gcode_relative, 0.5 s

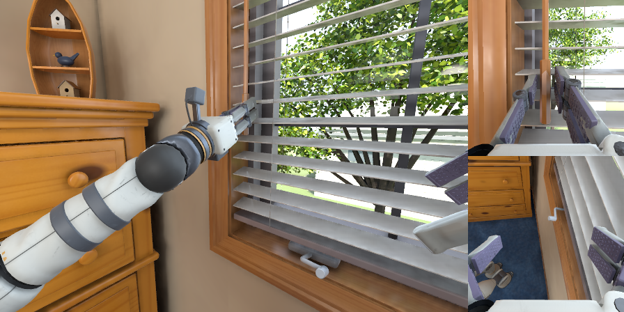R 321 -233 1130, 60 32 -73, 58 -81 12, 120. L 596 -75 1244, 69 -61 39, -67 -74 0, 26. Camera 143 -9 1220, 98 -10 -17, -10 -100 0

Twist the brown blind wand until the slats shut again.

T2 G91 G1 X1.3 Y2.4 Z0.4 A0.3 B-0.1 C-13.0 S11.7
